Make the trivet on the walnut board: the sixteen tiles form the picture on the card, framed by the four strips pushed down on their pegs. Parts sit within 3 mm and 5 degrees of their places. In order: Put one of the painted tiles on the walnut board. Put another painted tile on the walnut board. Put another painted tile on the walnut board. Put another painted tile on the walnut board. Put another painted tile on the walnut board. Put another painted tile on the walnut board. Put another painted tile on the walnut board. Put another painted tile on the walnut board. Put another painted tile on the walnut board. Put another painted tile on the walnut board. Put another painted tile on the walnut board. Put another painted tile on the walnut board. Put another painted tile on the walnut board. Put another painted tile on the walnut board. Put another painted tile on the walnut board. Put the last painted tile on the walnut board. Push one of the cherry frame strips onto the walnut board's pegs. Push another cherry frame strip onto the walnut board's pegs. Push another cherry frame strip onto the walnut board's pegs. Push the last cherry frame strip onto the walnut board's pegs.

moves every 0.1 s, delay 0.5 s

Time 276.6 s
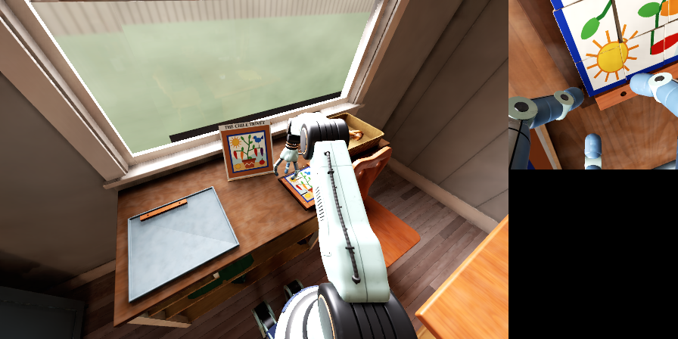C546 R543663403491597475466474409058t500481647i540523646m460523647e544563341

R501502498
R502501496
R503500495
R502500497
hold
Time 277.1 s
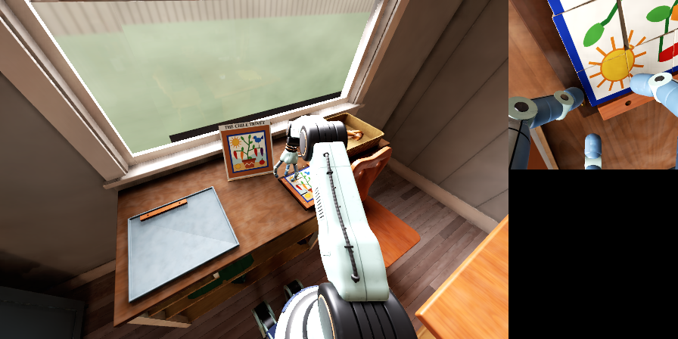C546 R543667402491596475466474410058t500481647i540523646m460523647e544565341

hold
R501500499t500500499
hold
hold
Rt500501500
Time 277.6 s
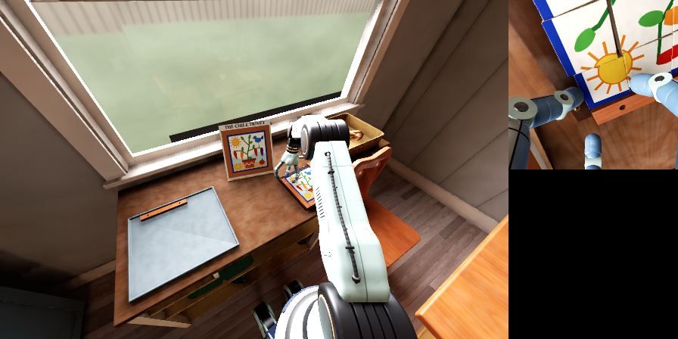C546 R544667401491597476466474409059t500481647i540523646m460523647e545563341

hold
Rt500501501
Rt500501501
R499497500t500501501
R499493501
R500485501
R500480500t500499500
R500487498500504499500t500499499
R501495498499510497500
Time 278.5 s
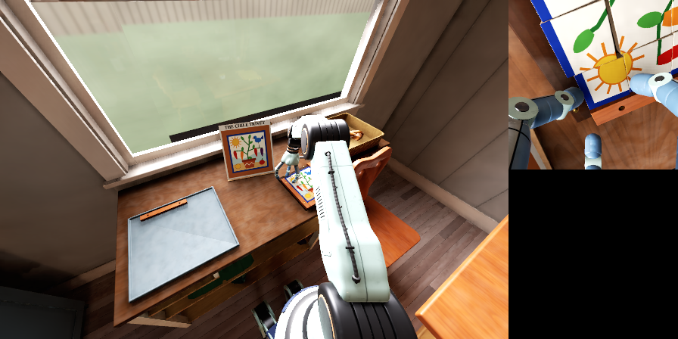C546 R544667401491597475466474410058t500481647i540523646m460523647e545563341

R501499496498518495500
R502500493498527492500
R503500490497538489500
R503500488497546487500
R503500488497549485500
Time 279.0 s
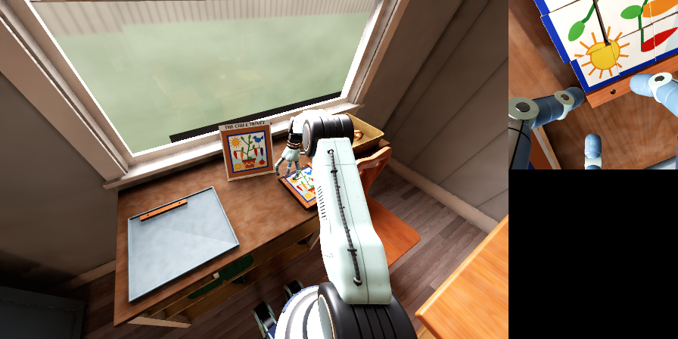C546 R544660401491597476462474411058t500481647i540523646m460523647e545559339

R503499489497549485500
R504499490497550486500
R504498492498550486500
R503498493498549486500
R503499493499551485500
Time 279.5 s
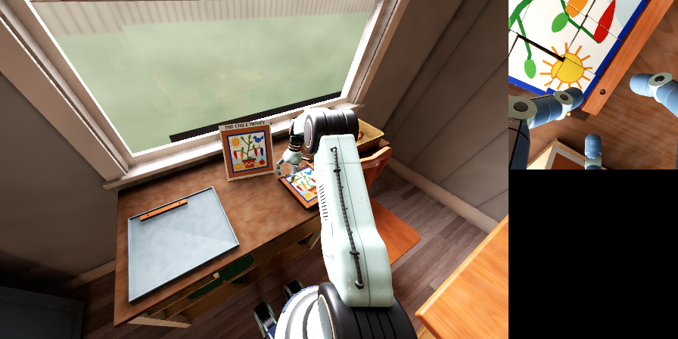C546 R546660396494597476412483456059t500481647i540523646m460523647e544554337

R504501495499550486500
R504502496500550486500
R504503498500550486500
R503503500500550486500
R504503502501550486500
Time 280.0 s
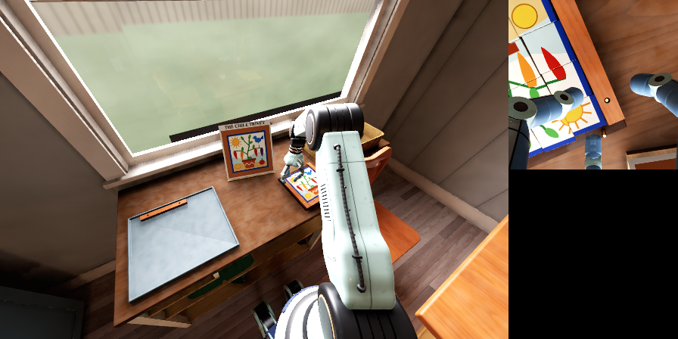C546 R548659391498597476412510547059t500481647i540523646m460523647e544550334

R504501504502550486500
R504499506502550486500
R504499507502550486500
R504500509503551486500
R503501510503551486500
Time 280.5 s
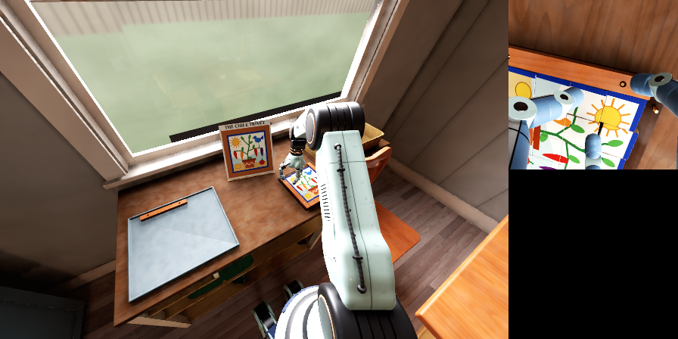C546 R550661390502597476492524597059t500481647i540523646m460523647e543549333

R503503511503550486500
R504504513504550486500
R504503514505549486500
R504502515505549486500
R504502516505550486500
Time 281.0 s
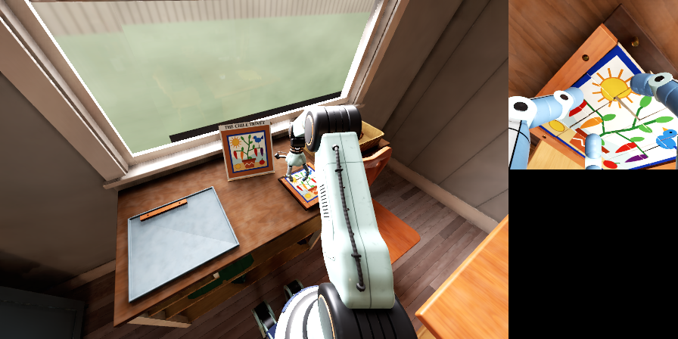C546 R552661393505597477579510561059t500481647i540523646m460523647e544551335

R504502517506548486500
R503502515505542488500
R502502511504533491500
R502501508504523494500
R502500506503515496500
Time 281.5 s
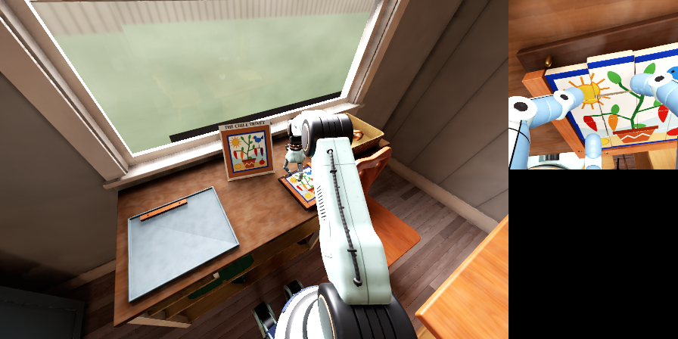C546 R554662401510597477594484471059t500481647i540523646m460523647e544558339

R501500503501509497500
R500501501500505498500
hold
R500500500
hold
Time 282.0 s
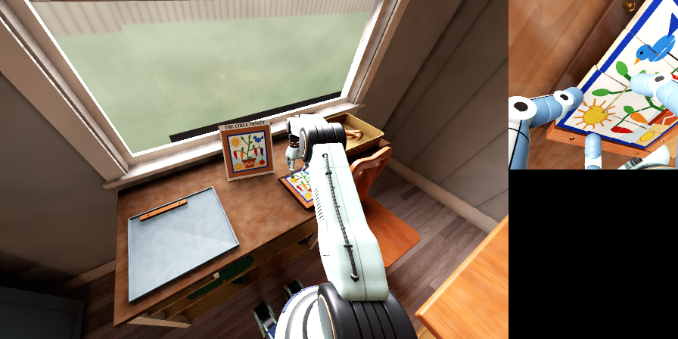C546 R556663408512597478554475420059t500481647i540523646m460523647e544566342

hold
R500504500
R500509500
R500510500
R500509499
R501505499
R501502498
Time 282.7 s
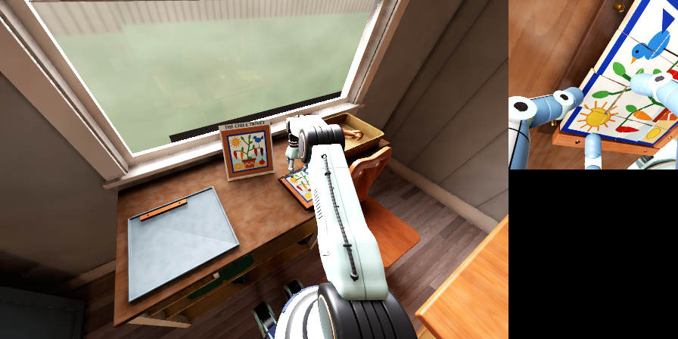C546 R556663408513596477548474416059t500481647i540523646m460523647e544568342

R502501497
R502500496
hold
R501500499
hold
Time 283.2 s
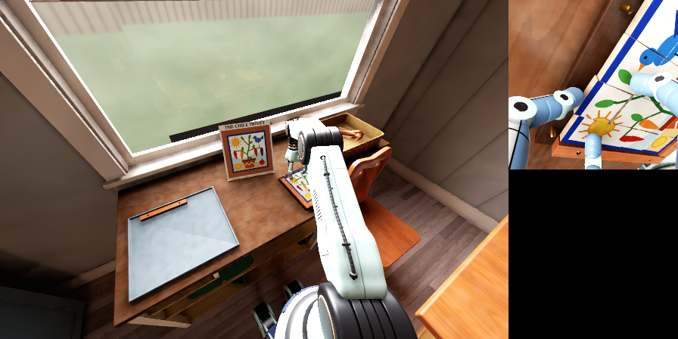C546 R556667408513596477548474416059t500481647i540523646m460523647e545570343

R500500500t500501500
Rt500502500
hold
Rt500502500
R501500499
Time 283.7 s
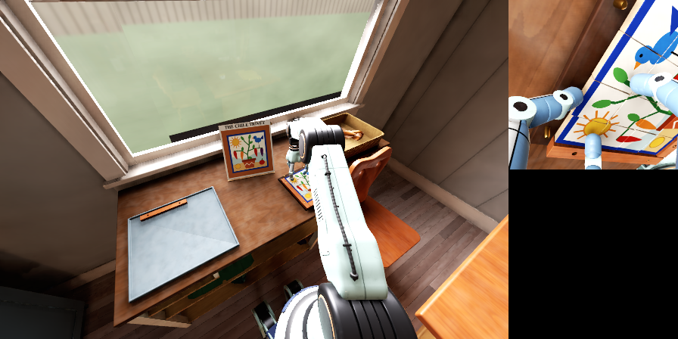C546 R557667406513596477548474416059t500480647i540523646m460523647e545568343

Rt500501499
Rt500500499
hold
Rt500499499
R499497501
R499493502t500499500
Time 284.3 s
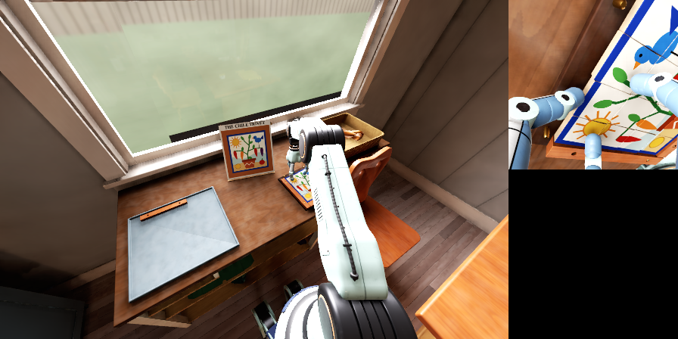C546 R557667406513596477548474416058t500482647i540523646m460523647e545568343

R499485501t500500501
R499480499500499500500
R497486497500496501500
R494494494499491503500
R487499487498482505500
R481498481498472507500
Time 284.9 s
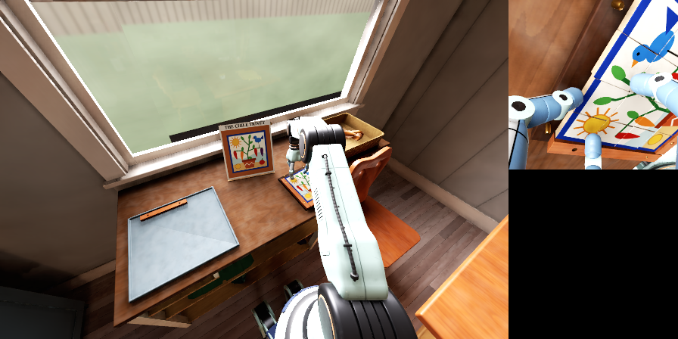C546 R557665407513596477548474416059t500480646i540523646m460523647e545568342

R474498474497462509500
R468498468496453511500
R466499467496451511500
R465499468496451511500
R463499468496449511500
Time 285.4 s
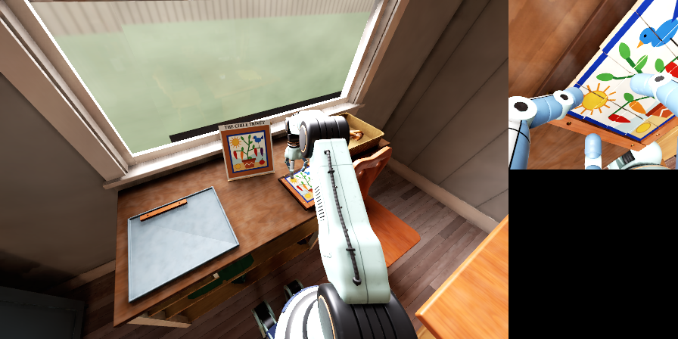C546 R551660401512597479571477433059t500481647i540523646m460523647e542557338

R464499470497450510500
R463499470497448510500
R462499471496448510500
R461500474497449509500
R460501475497448509500
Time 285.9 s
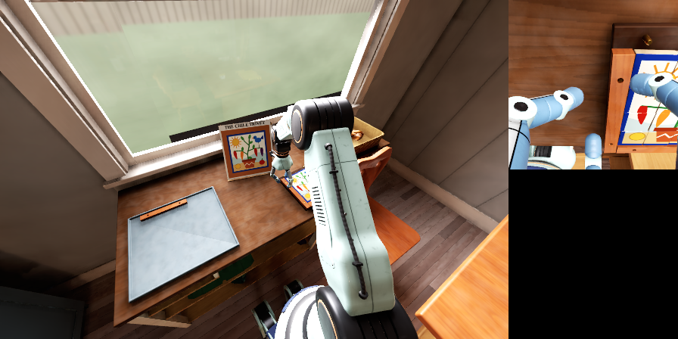C546 R535659386510598483599491509059t500481647i540523646m460523647e534545330

R459500477497448508500
R459501479498449508500
R458501481498449508500
R457501482498449507500
R456501485499450506500
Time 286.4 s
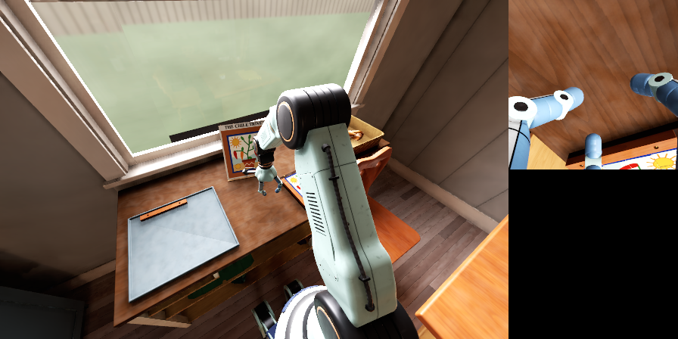C546 R513659371508599487547508588059t500481647i540523646m460523647e525536320

R454501487499449506500
R454502489499449506500
R452502490499448506500
R451502492500448505500
R450502494500448505500
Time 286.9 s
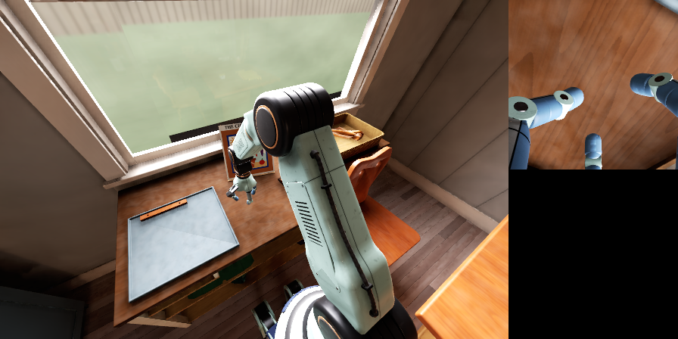C546 R490660360506599491452511587059t500481647i540523646m460523647e515533314

R450502496500449504500
R450502498501449504500
R448503499501449504500
R447503500501449503500
R447503501501449502500
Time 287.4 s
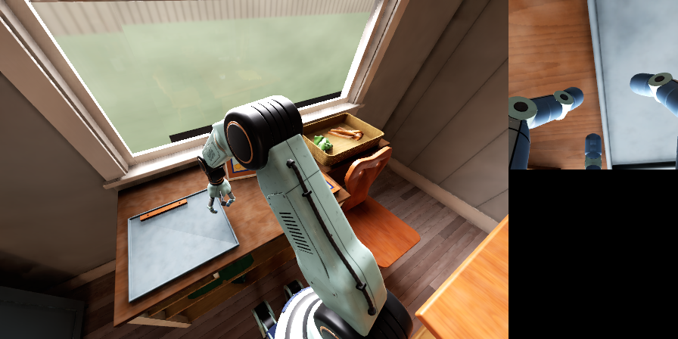C546 R460661355504600495400504496059t500481647i540523646m460523647e501539310

R447503502502449502500
R445504504502448502500
R447504504502450502500
R454504503502457502500
R463504503502465502500
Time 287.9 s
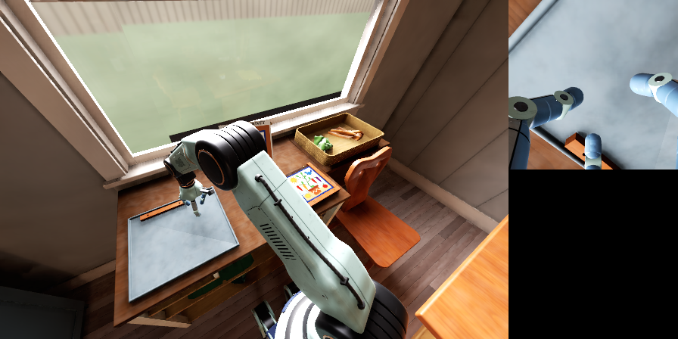C546 R434662355502600498439500421059t500481647i540523646m460523647e489548309

R475503503502476501500
R483502502501484501500
R490501501501491501500
R495501501501496500500
R498500501500498500500
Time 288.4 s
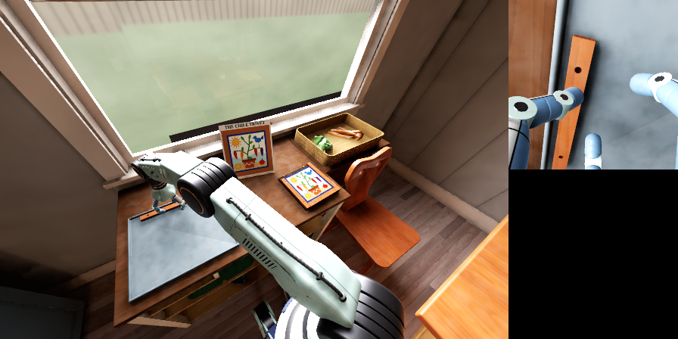C546 R407664357500600502525502403059t500481647i540523646m460523647e475570308

hold
hold
hold
R499507501501500500500
R499512501502500501500
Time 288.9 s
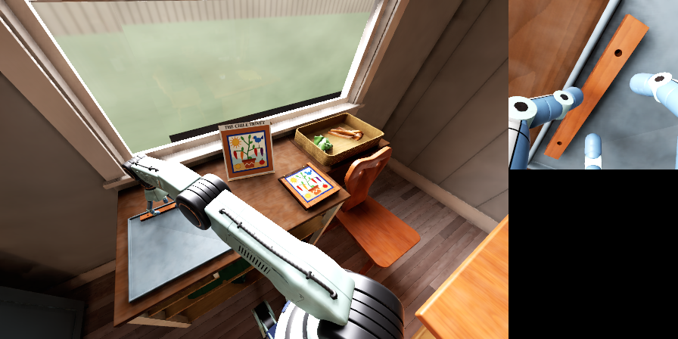C546 R400665357499600503546503411059t500481647i540523646m460523647e471583308

R500512500
R500508500
R501504498
R502501496
R502500496
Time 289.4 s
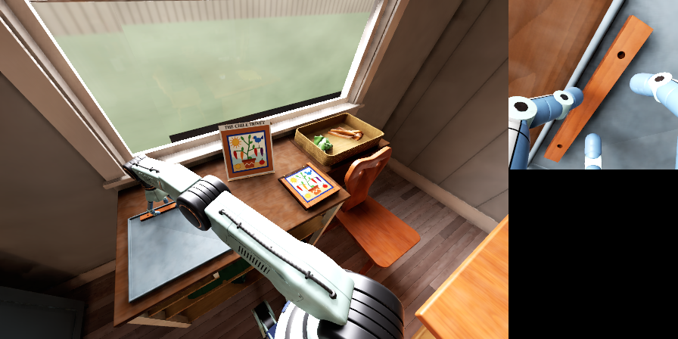C546 R400667358498600504546504411059t500481647i540523646m460523647e471584308

R502500497
R501500499
R499501502
R499503502
R500504501
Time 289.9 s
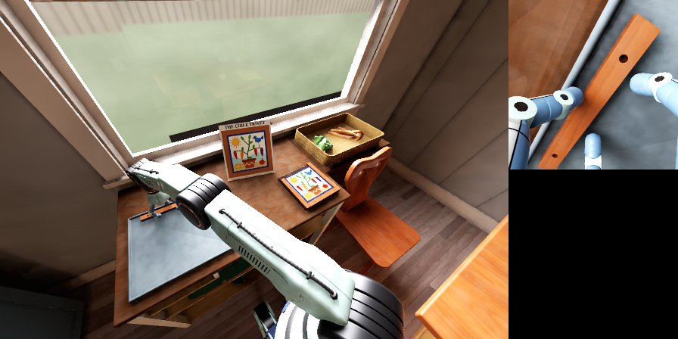C546 R400670357498600505546505411059t500481647i540523646m460523647e471582307

hold
R500501500
hold
hold
hold
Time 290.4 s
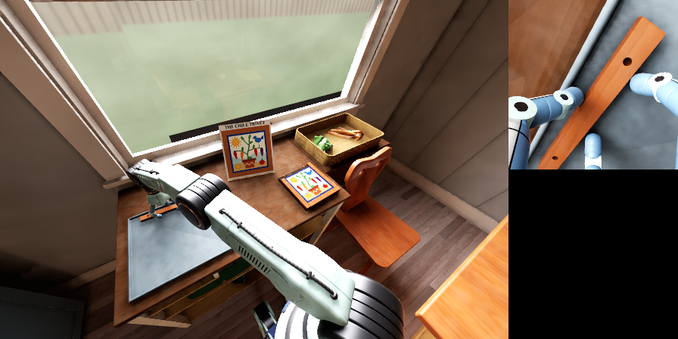C546 R400670357498600505546505411059t500481647i540523646m460523647e471582307

Rt500506500i497499501m503498500
hold
Rt500506499
Rt500508498i499499500
Ri498498499
Ri498497499
Ri498495499m501498499
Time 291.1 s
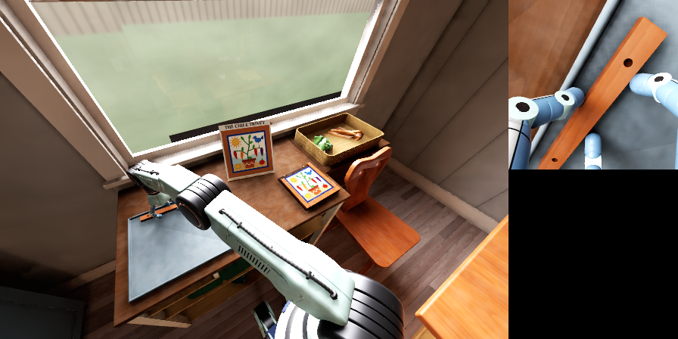C546 R400671357498600505546505411054t500485647i539523647m461522647e471583307

Ri498494499m502497499
Ri498493499m502496499
Ri497493499m502494499
Ri497493500m502493500
hold
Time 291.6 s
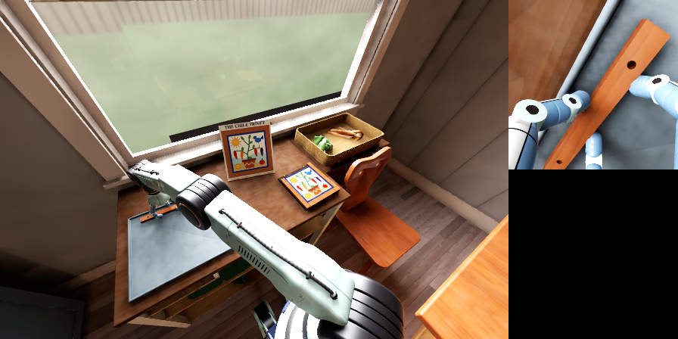C546 R400671357498600505546505411050t500488647i538523646m462523647e471583307

R500499500
R500493500
R500486500
R500481500
R500481500
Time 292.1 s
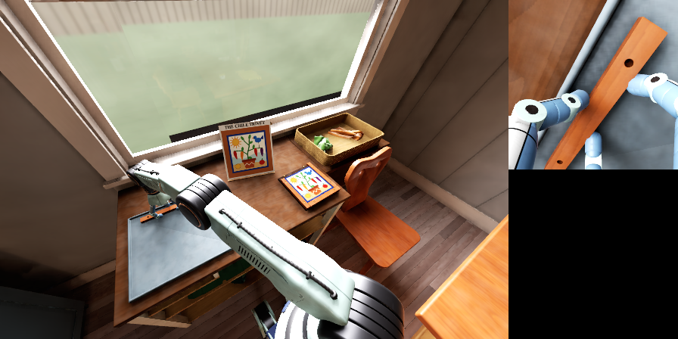C546 R400671357498600505546505411050t500487647i538520646m463522646e471583307

R500487500
hold
hold
R505499500500505500500
R511498500500511500500
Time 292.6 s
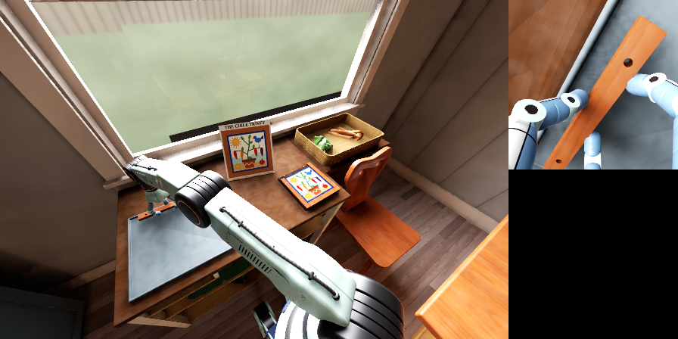C546 R400665357498600505546505411050t500487647i538520647m463521647e471579307

R521496499499519501500
R531496499499528502500
R543495498499540502500
R552495498499547502500
R556495499499551502500
